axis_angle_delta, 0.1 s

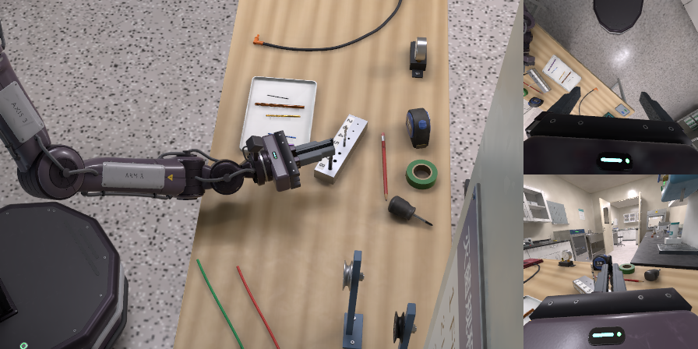R 606 -525 945, 95 -29 6, -29 -96 0, 7. L 511 -35 1275, 0 0 -100, 0 100 0, 110. Camera -47 -1363 2295, 30 51 -80, 84 -54 -3

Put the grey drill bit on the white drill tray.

right position: 0.0 -0.1 0.2; rotation: -0.70 -0.36 -0.62 0.1; gripper: 0.0
left position: 0.0 0.0 0.0; rotation: -0.76 -0.63 0.14 0.1
